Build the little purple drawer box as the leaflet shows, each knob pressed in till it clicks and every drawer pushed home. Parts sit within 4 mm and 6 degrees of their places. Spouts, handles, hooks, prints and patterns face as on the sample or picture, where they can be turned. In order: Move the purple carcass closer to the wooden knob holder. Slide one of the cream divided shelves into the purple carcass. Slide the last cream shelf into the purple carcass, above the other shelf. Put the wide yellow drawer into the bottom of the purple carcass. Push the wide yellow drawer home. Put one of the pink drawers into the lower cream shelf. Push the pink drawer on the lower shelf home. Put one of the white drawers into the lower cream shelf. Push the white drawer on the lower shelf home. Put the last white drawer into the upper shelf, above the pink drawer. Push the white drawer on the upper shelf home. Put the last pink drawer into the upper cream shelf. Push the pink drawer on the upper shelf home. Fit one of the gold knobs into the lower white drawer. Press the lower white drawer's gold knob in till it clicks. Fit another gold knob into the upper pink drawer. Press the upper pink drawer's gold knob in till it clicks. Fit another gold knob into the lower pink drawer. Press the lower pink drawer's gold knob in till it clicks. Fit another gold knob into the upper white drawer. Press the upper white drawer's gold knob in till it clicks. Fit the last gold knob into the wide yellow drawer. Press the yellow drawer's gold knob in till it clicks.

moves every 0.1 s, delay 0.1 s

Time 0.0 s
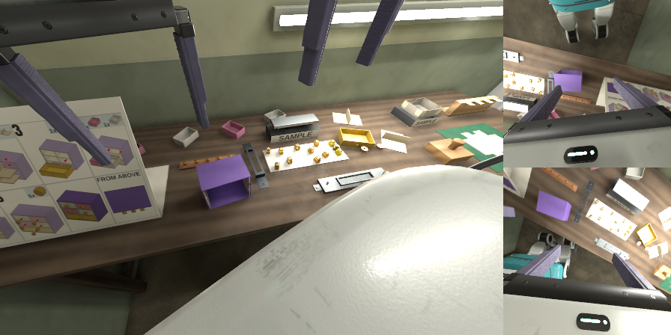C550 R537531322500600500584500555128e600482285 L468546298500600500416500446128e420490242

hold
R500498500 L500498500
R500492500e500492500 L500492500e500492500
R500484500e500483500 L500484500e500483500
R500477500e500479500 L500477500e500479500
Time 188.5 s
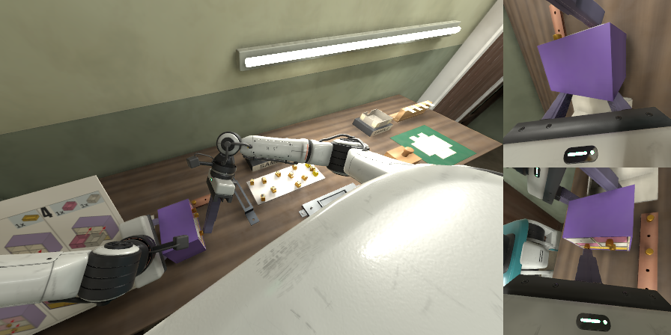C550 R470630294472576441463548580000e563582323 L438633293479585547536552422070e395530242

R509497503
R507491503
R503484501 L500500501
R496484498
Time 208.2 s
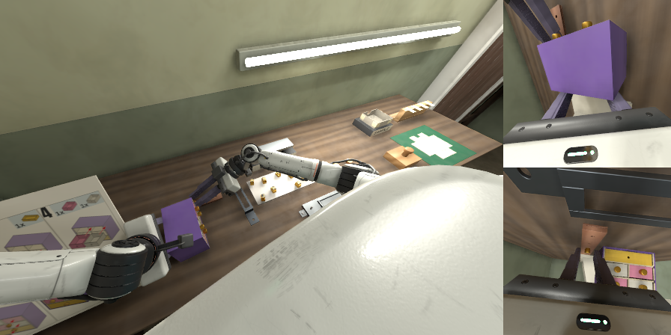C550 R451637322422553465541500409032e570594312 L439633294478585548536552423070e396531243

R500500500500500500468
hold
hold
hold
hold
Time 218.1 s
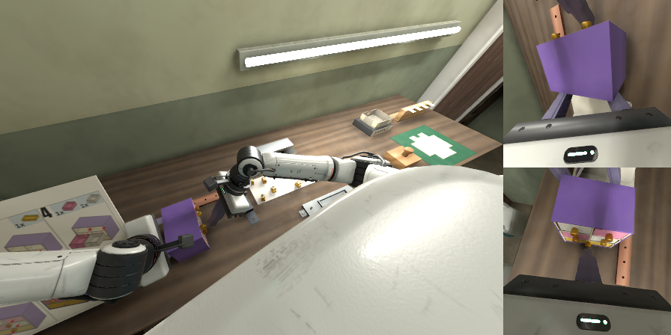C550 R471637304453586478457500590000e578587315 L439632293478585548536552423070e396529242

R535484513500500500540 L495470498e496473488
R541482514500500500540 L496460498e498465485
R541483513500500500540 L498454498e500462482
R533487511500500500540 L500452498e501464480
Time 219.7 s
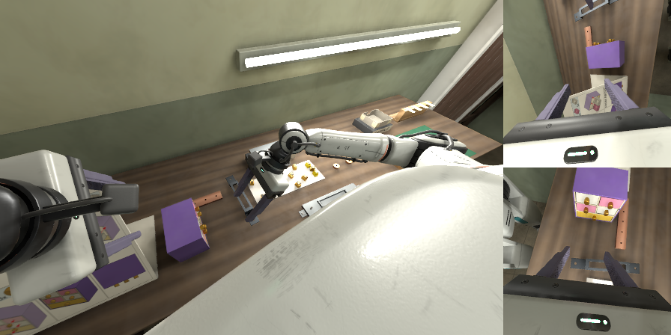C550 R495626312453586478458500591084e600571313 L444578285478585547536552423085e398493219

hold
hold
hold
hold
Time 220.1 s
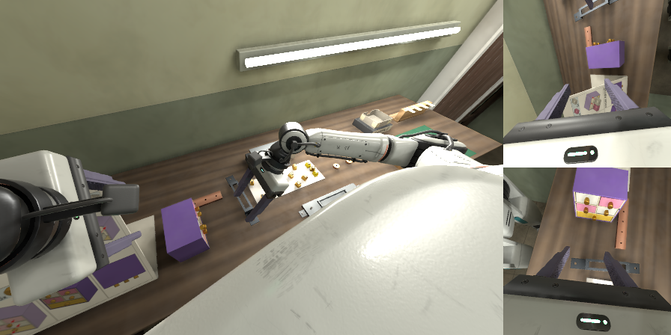C550 R495626312453586478457500591084e600571313 L444578285478585547536552423085e398493219

hold
hold
hold
hold
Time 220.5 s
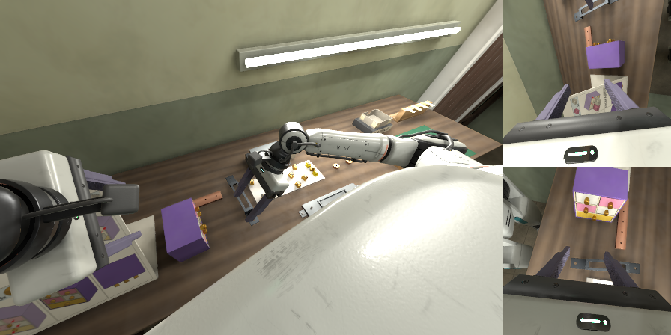C550 R495626312453586478457500591084e600571313 L444578285478585547536552423085e398493219

done
